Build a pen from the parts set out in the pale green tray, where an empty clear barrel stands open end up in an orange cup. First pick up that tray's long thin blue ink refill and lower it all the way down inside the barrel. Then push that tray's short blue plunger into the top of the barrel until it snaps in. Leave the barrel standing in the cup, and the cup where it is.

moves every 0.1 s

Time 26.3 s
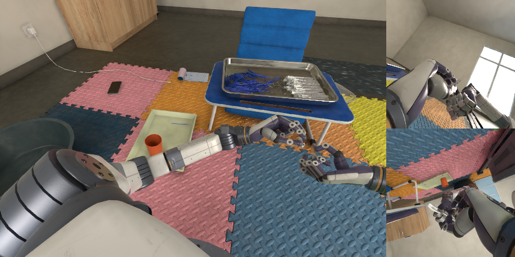C546 R584604329457485589429566476011t517528607i517566608m506543574r490540566l478539560e606608215 L575595331569491428447561441004t515463624i524444625m507443625r490457556l478459551e457622320 E542546

R493502504505509506500 L499501499495494496500
R495502503503507504500 L500501499496495497500
R497501502502504502500 L500500499
hold
hold
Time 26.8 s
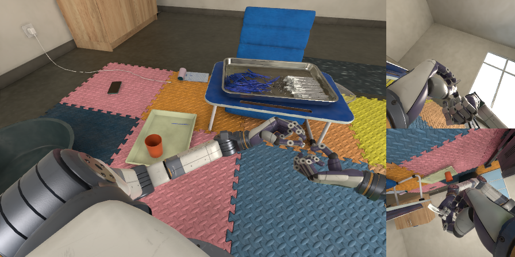C546 R583604330465479591424563485011t517528607i517566608m506543574r490540566l478539560e602613212 L575595331573485433453561436004t515463624i524444625m507443625r490457556l478459551e457626314 E542546

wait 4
L501500500
hold
hold
hold
R497499507t500502499i500497499
R495497514t501505498i501495498m500500498r500500498l501500498
R494496516t500502499i500498499m500500499r499500500l501500500
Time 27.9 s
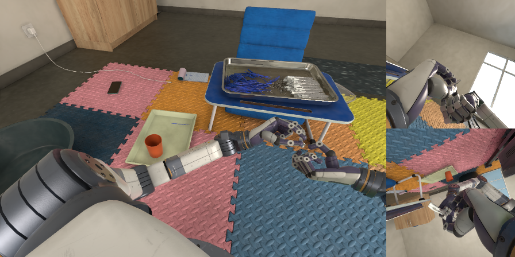C546 R581604333465479591424563485008t517530606i518564607m506543574r490540566l479539559e602613215 L575595331573485433453561436004t515463624i524444625m507443625r490457556l478459551e457626314 E542546

R496497513t500499501m500500501
R497498508t500498501i500502501r500500501l500500501
Ri500501501
hold
hold
Rt500505500i500495500
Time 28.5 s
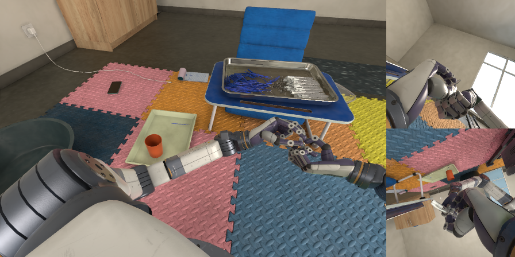C546 R580603337465479591424563485009t518530606i518564608m506543575r490540566l479539559e602612218 L575595331573485433453561436004t515463624i524444625m507443625r490457556l478459551e457626314 E542546

hold
Ri501495500 Lt503489497
Ri501494500
Rt500501500
Rt500502500i500494499
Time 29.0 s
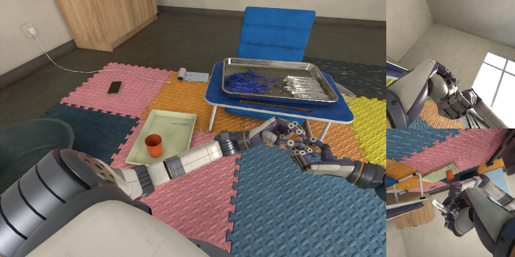C546 R580603337465479591424563485001t517534607i519557609m506543575r490540566l479539559e602612218 L575595331573485433453561436004t517463625i524444626m507444625r490457556l478459551e457626314 E542546

Rt500500499i500498498m500500499
Rt501505496i501494495m500500497r500500497l500500498
Rt501510494i502490493
Rt501511494m500500497r500500497l501500497 Lt501488496
Rt501511495i502489495m500500497r500500497
